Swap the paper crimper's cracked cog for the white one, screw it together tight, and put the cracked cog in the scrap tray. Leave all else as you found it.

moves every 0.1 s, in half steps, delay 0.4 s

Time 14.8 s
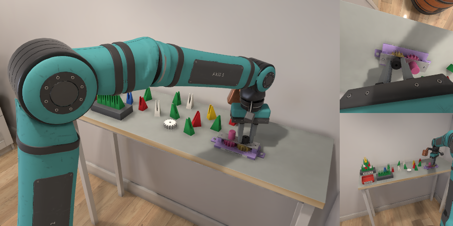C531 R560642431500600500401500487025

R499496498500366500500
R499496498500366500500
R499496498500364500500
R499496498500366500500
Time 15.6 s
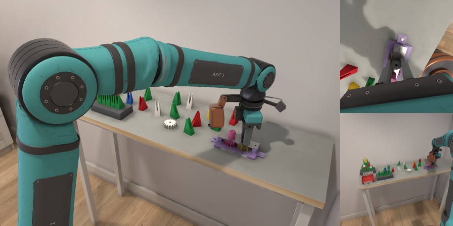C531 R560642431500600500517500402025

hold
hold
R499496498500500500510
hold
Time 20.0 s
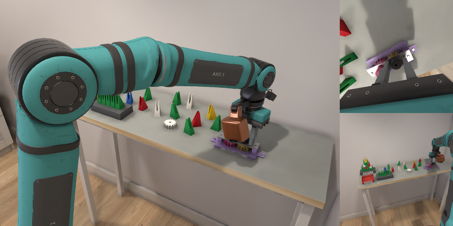C531 R560642431500600500570500429025

R497498499500456500500
R497496499500410500500
R497496499500376500500
R497496499500368500500
R497496499500366500500
R497496499500364500500
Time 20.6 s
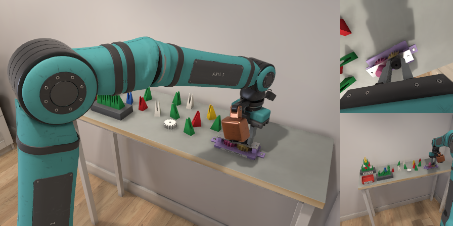C531 R560642431500600500579500438025

R497496499500364500500
R497496499500366500500
R497496499500366500500
R497496499500366500500
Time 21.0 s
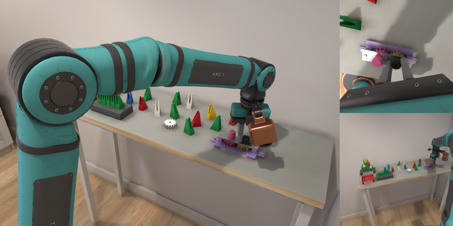C531 R560642431500600500599500513025

R497496499500366500500
R497496499500366500500
R497496499500366500500
R497496499500364500500
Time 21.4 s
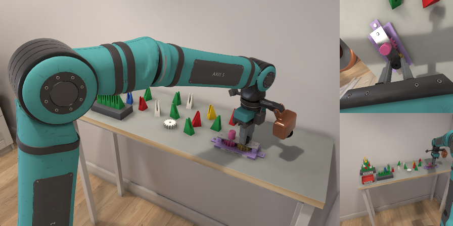C531 R560642431500600500559500581025

R497496499500364500500
R497496499500366500500
R497496497500366500500
R497496497500366500500
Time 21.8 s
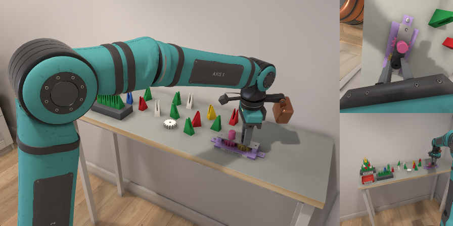C531 R560642431500600500483500598025

R497496497500366500500
R497496497500366500500
R497496497500366500500
R497496497500364500500
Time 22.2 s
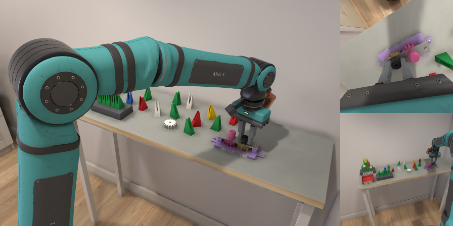C531 R560642431500600500417500555025

R497496499500364500500
R497496499500366500500
R497496499500366500500
R499496498500366500500
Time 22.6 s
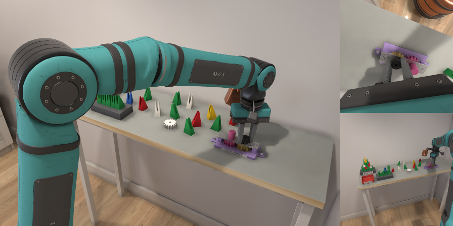C531 R560642431500600500402500478025

R499496498500366500500
R499496498500366500500
R499496498500366500500
R499498498500392500500
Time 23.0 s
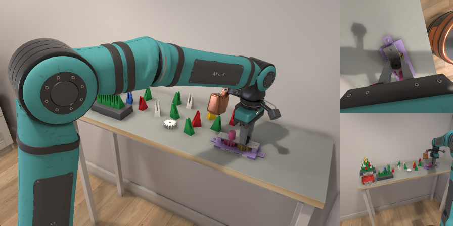C531 R560642431500600500449500414025

R497498499500436500500
hold
hold
hold
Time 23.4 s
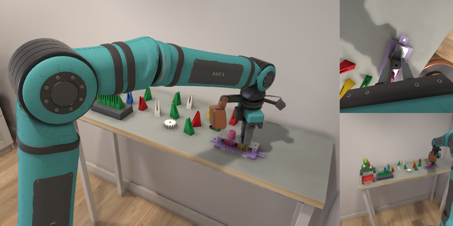C531 R560642431500600500526500404025

R499498498500500500510
hold
hold
hold
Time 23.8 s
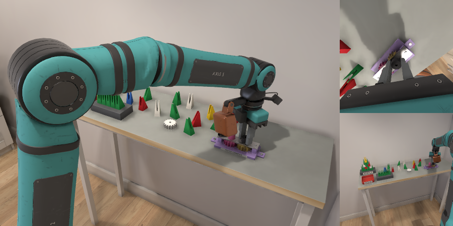C531 R560642431500600500544500410025

hold
R497496499500510500500
R497496499500526500500
R497496499500558500500
R498498501500594500500
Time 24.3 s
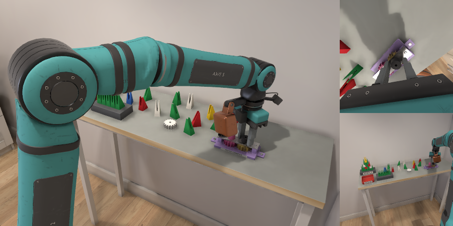C531 R560642431500600500544500410035

R498498501500622500500
R498498501500634500500
R499498498500638500500
R499498498501638497500
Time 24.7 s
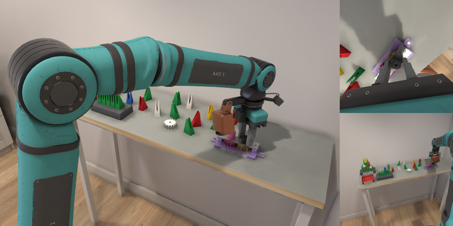C531 R560642431500600500524500403035

R499498498501638497500
R497496499501638497500
R497496499500638500500
R497498499500638500500
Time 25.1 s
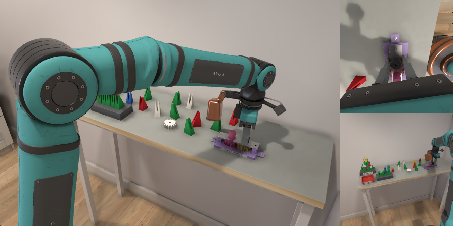C531 R560642431500600499448499415035

R497498499500638500500
R497498499502638499500
R498496501502638499500
R500498500499638498500
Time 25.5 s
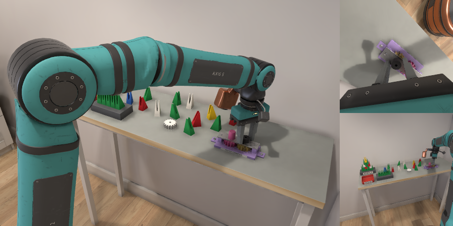C531 R560642431500600500402500481035

R500498500499638498500
R499498498499638498500
R497496499500636500500
R497496499500636500500
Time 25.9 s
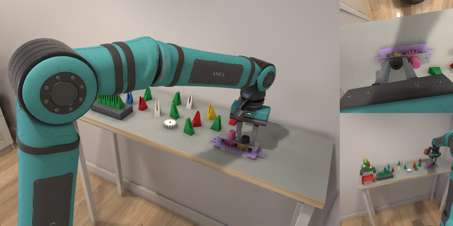C531 R559642431500600500420500560035

R498498501500638500500
R498498501499638498500
R497498499499638498500
R497498499500638500500
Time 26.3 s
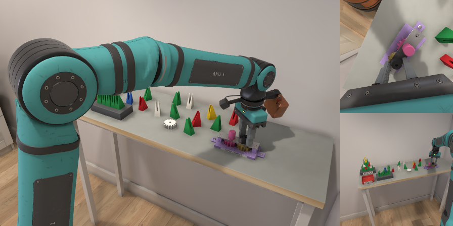C531 R560642431500600500490500599035

R499498498500638500500
R499498498500638500500
R500498500500638500500
R498498501500638500500
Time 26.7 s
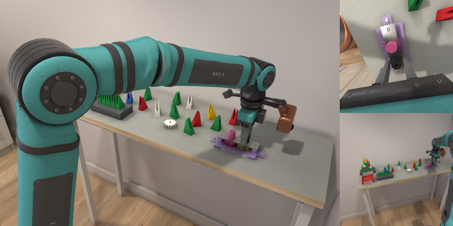C531 R559642431500600500567500575035

R498498501500638500500
R497498499500636500500
R497496499500608500500
R497496499501564502500
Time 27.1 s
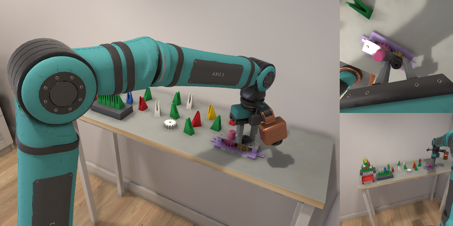C531 R560642431500600500600500501035

hold
R499498498500506500478
R499498498500500500500
hold
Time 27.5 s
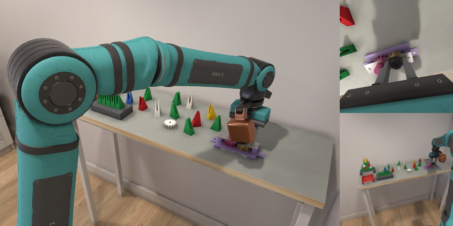C531 R559642431501600500574499433035

hold
hold
hold
R497498499500454500500
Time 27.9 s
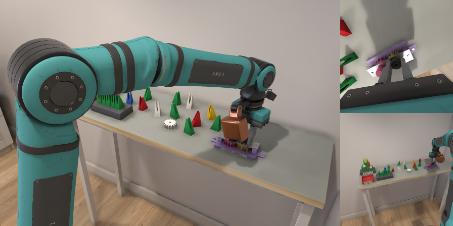C531 R560642431500600500570500429024

R497498499500410500500
R497498499500374500500
R497498499500368500500
R497498499500366500500
R497498499500366500500
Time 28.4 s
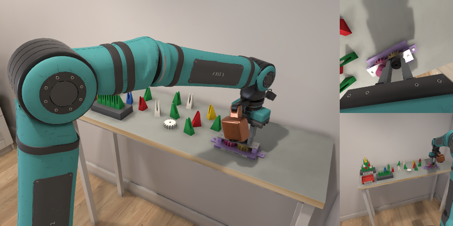C531 R560642431500600500579500439024

R497498499500364500500
R497498499500364500500
R497498499500364500500
R497498499500366500500
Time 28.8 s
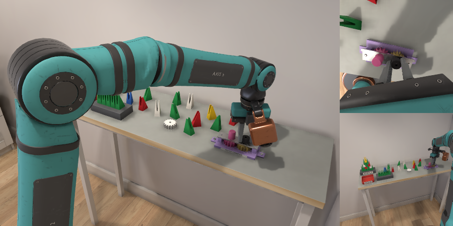C531 R560642431500600500599500513024

R497498499500366500500
R497498499500366500500
R497498499500364500500
R497498499500364500500
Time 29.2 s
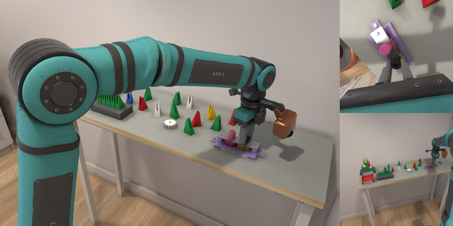C531 R560642431500600500559500581024

R497498499500366500500
R497498497500366500500
R497498497500366500500
R497498497500364500500
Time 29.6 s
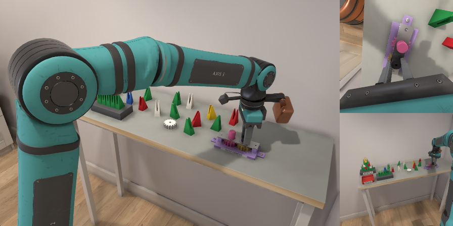C531 R560642431500600500482500598024

R497498497500364500500
R497498497500364500500
R497498497500366500500
R497498497500366500500
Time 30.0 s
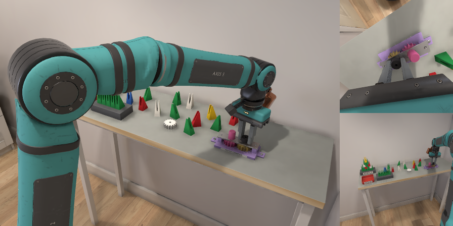C531 R560642431500600500417500555024

R497498497498366501500
R499498496498364501500
R499498496500364500500
R499498496500366500500
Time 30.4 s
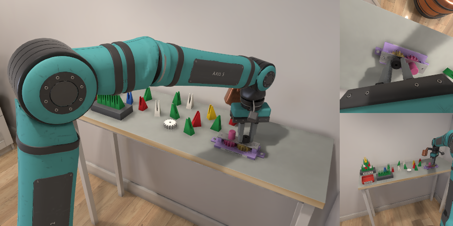C531 R560642431500600500402500478024

R499498498500366500500
R499498498500366500500
R499498498500366500500
R499498498500394500500
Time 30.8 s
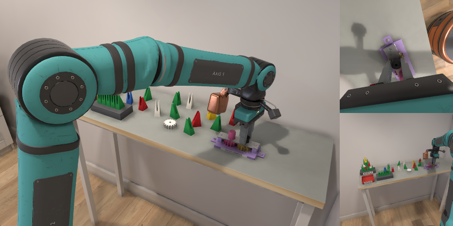C531 R559642431500600500449500414024

R499498498500436500500
hold
hold
hold
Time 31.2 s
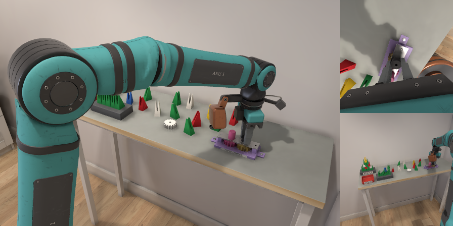C531 R559642431500600500526500404024

R499498498500500500510
hold
hold
R497496499500510500500
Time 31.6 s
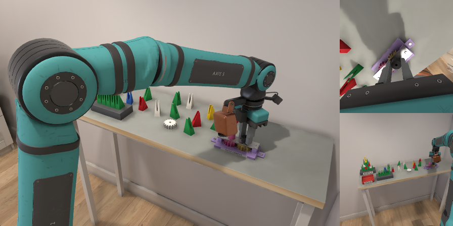C531 R559642431500600500544500410024

R497496499499526498500
R498498501499556498500
R498498501500588500500
R498498501500612500500
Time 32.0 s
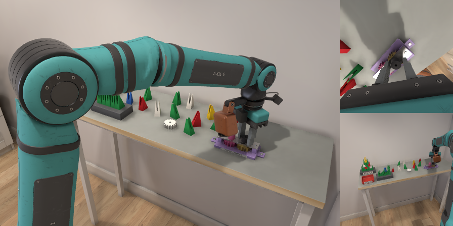C531 R560642431500600500543500410034

R499498498502624499500
R497498499502626499500
R497498499502626499500
R497498499500626500500
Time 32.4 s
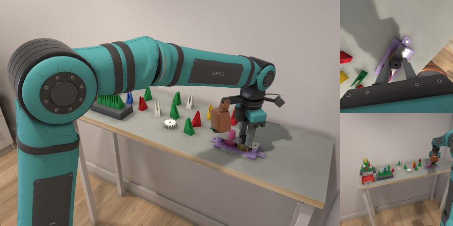C531 R560642431500600500508500400034

R499498498500626500500
R499496498500626500500
R499496498500626500500
R497496499500626500500
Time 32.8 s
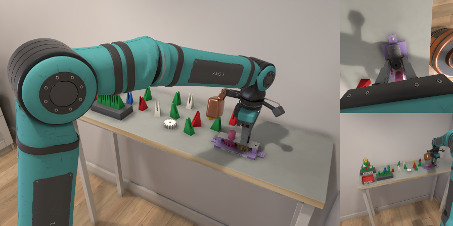C531 R559642431500600500438500422034

R498498501499626498500
R498498501499626498500
R498498501499626498500
R497498499502626499500
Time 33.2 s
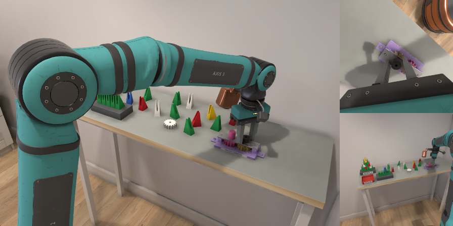C531 R560642431500600500401499486034

R497498499502626499500
R497496499499626498500
R499498498499626498500
R500498500499600498500
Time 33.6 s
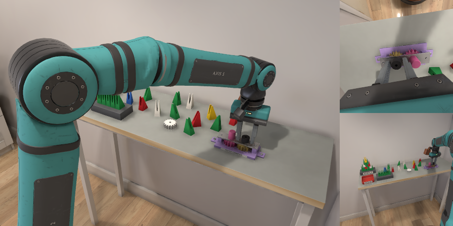C531 R560642431500600500424500566034

R499498498500558500500
R497496499500522500500
R497498499500504500478
hold
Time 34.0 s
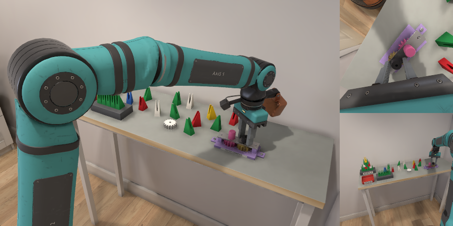C531 R560642431500600500481500598034

hold
hold
hold
hold
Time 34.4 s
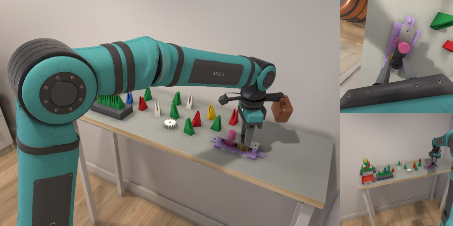C531 R560642431500600500497500600025

R499496498500458500500
R499494498500418500500
R499494498500386500500
R499492498500378500500
R499492498500376500500
R497492499500376500500
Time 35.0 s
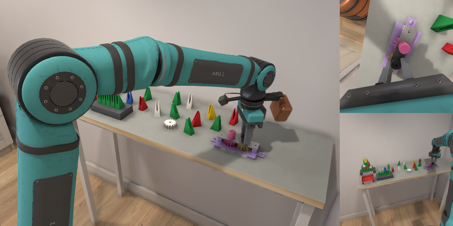C531 R560642431500600500478500598024

R497492499500378500500
R497492499500378500500
R497492499500378500500
R500498500500378500500
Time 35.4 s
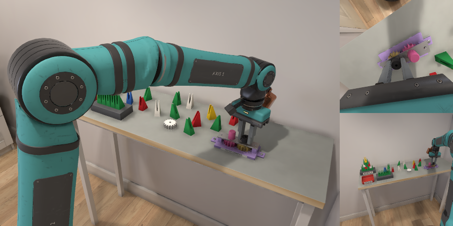C531 R560642431500600500418500558024

R500498500499378503500
R499498498499378503500
R497498499500378500500
R497498499500384500500
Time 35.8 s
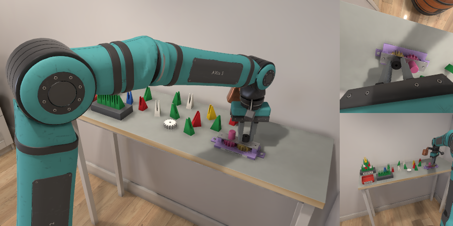C531 R559641431501600500401501488024

R497496499500418500500
hold
hold
R497498499500498500500
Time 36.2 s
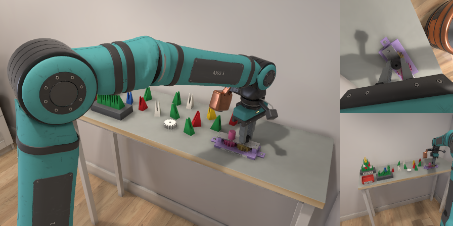C531 R560641431501600500440500420024

hold
hold
R499476498
R506458494
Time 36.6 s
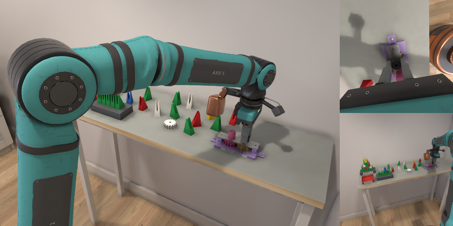C531 R560641431500600500449500414024

R531452481
R559468463
R586486449
R596500441
R585528447
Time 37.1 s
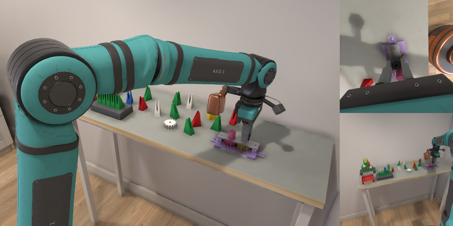C531 R560637431500600500449500414024

R568558457
R538572476
R517570488
R501554497
